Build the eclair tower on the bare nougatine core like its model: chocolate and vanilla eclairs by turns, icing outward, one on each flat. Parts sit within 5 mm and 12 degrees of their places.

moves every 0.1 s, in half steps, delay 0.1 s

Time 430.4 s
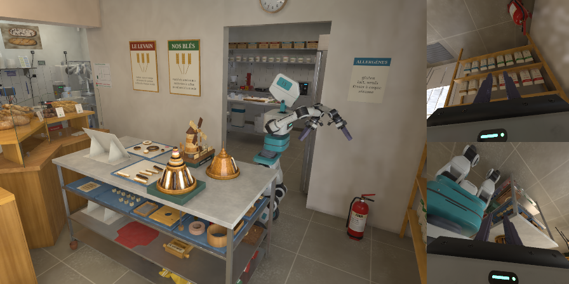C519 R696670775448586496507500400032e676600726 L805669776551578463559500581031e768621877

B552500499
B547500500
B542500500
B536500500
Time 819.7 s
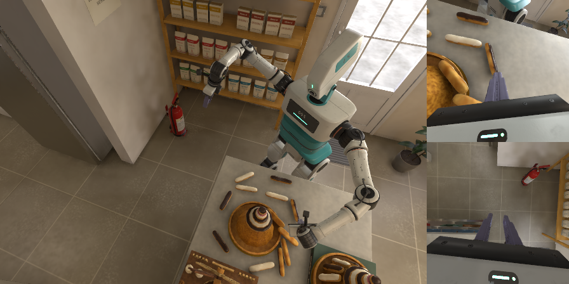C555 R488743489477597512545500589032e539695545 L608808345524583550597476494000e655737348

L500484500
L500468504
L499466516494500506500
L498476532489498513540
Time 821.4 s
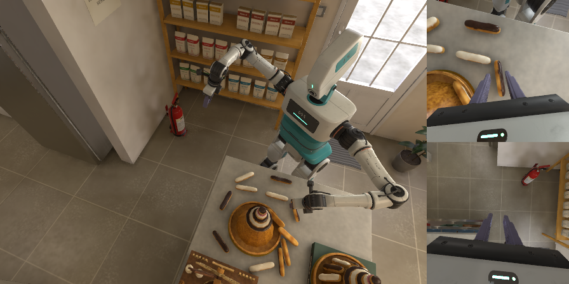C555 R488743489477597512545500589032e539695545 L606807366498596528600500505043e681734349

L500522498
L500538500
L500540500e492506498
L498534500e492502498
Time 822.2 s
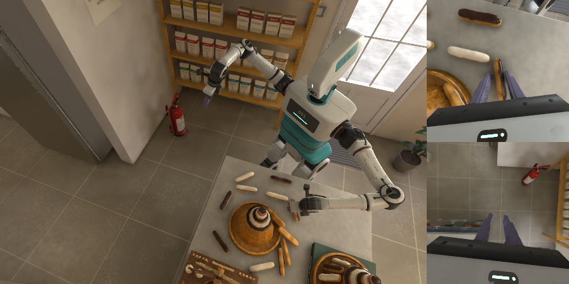C555 R488743489477597512545500589032e539695545 L604817365499596527600499506043e678736348

L490492501e490498499
L492492500e496494500
L492492498
L492492498
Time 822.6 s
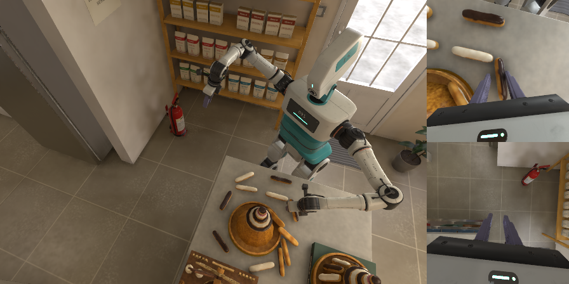C555 R488743489477597512545500589032e539696545 L602816365499596527600500506043e676735348

L492494500
L492496500
L494492498
L498484500
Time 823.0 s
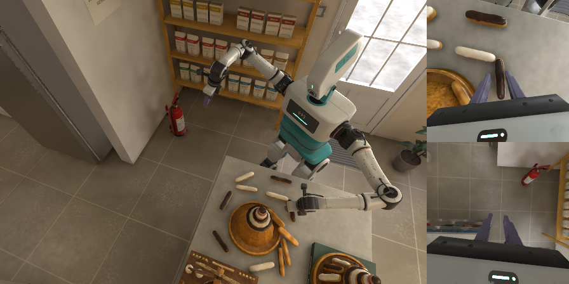C555 R488743489477597512545500589032e540696545 L600814365499596527600500506043e675734348

L502470500
L504460500
L504460500
L502470500
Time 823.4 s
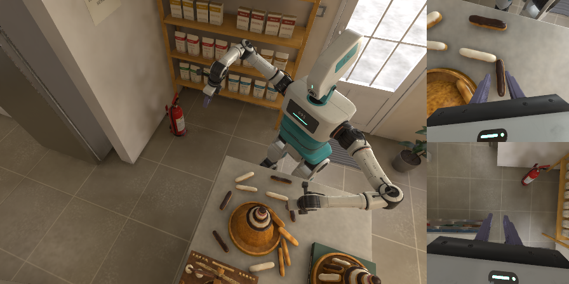C555 R488743489477597512545500589032e540696545 L601808365498596527600500506043e677733348

L500484500
hold
hold
L500500500
hold
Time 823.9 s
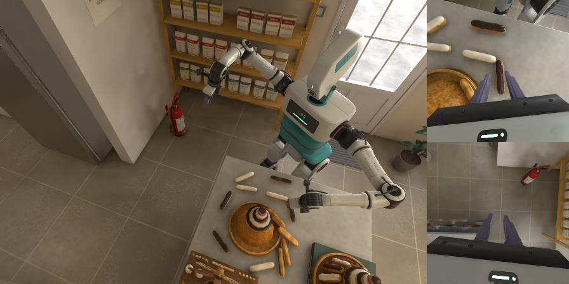C555 R488743489477597512545500589032e539696545 L601804365499596527600500506043e677732348

hold
L502482502
L498466500500498502500
L483462487501488510500
L467468474499476518497
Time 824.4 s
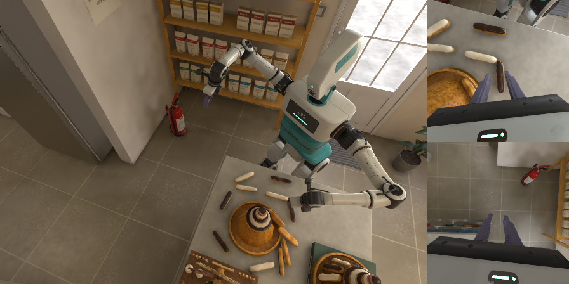C555 R488743489477597511545500589032e540696545 L600799364495596527599503510043e678731349

L446484457495464526500
L433496441492456530500
L445498439490458535500
L463500446488464533500
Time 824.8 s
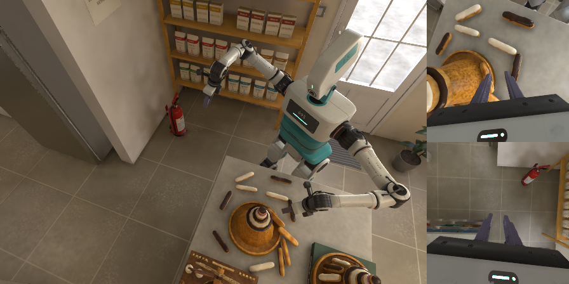C555 R488743489477597512545500589032e540696545 L587797353468593517590524537040e684733349

L478514461489476525500e532508508
L483528477495488512500
L487524491
hold
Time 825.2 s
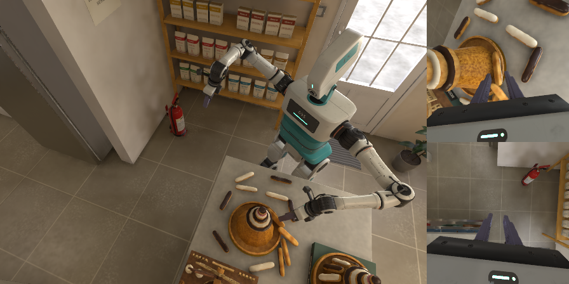C555 R488743489477597511545500589032e539695545 L583801347456589508581536546040e688735350

hold
hold
hold
hold
L496512498500500502500
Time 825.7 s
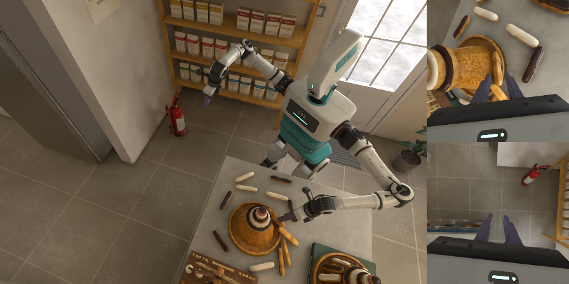C555 R488743489477597512545500589032e539695545 L583801347456589508581536546040e688735350

L492524496
L490530495502500502500
L492526494
L492522496
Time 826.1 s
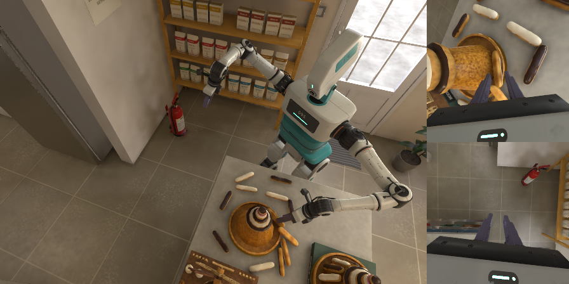C555 R488743489477597512545500589032e539695545 L582806347455589509581537546040e686736350

L494520498
L494514498
L496510498500498500496
L498508498
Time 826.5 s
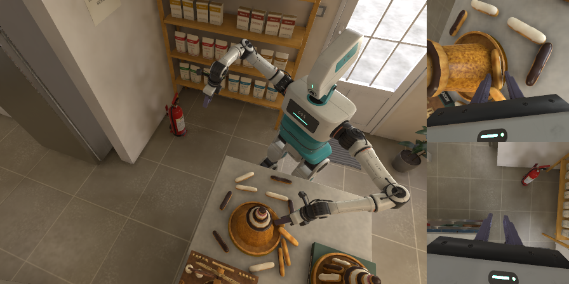C555 R488743489477597512545500589032e539695545 L580809346455589509581537546040e684737349

hold
L500500498498500500496
L500500500500500500496
L500500500500500500496
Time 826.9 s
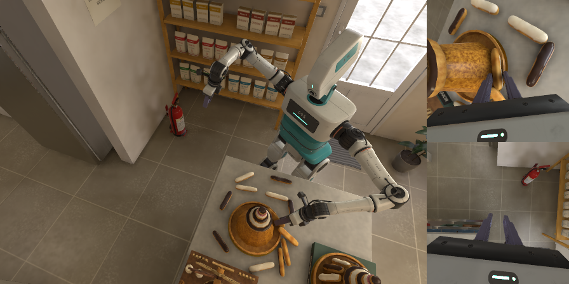C555 R488743489477597512545500589032e539695545 L580810346455589508580537547031e684737349

L500500500500500500496
L500500500500502500496
hold
L500500500500500500496
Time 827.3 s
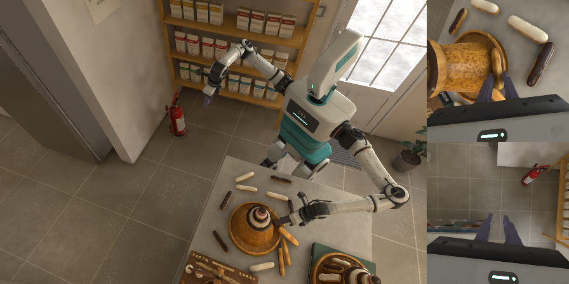C555 R488743489477597512545500589032e539695545 L580810346455589509581537546026e684737349

hold
L500500500500500500496
hold
L500498500500500500496
L500496500
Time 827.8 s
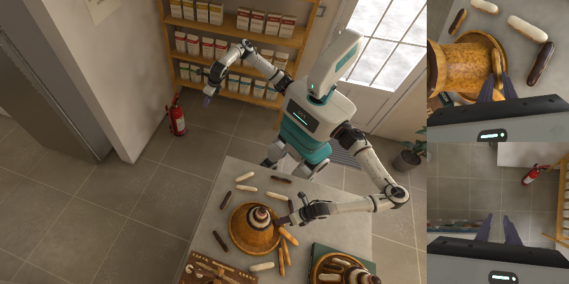C555 R488743489477597512545500589032e539695545 L580810346455589509581537546023e684737349

L502492500
L504488500500500500496
L508484500
L512478499
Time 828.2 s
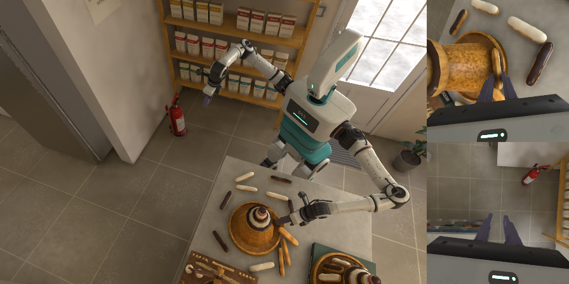C555 R488743489477597512545500589032e539695545 L581808346455589509581537546022e685736350

L518474499
L522472499
L528472497
L530478494
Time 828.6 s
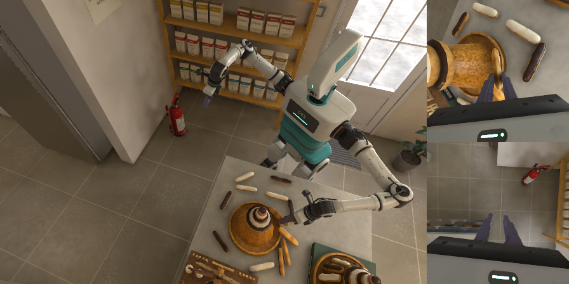C555 R488743489477597512545500589032e539695545 L585802345454589508581537546022e691736351

L518486497
hold
hold
hold
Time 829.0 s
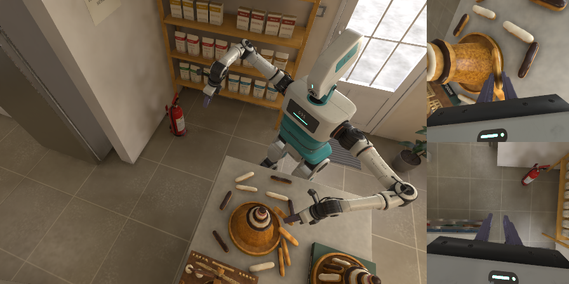C555 R488743489477597512545500589032e539695545 L588800345455589509581537546022e693736352

hold
L516496497
L532492492500500498500
L547490488506504492500
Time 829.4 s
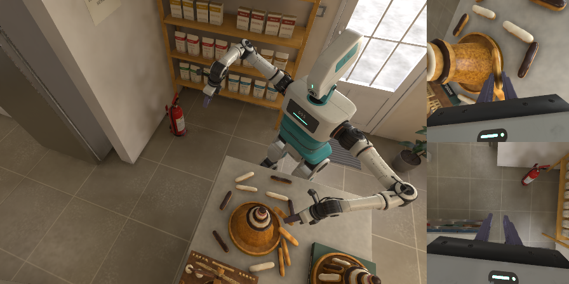C555 R488743489477597512545500589032e539695545 L590799344455589509581537546022e696737353

L557492487513510483500
L559500485521518471500
L559508487526524461500
L577512488528526459500e443482483
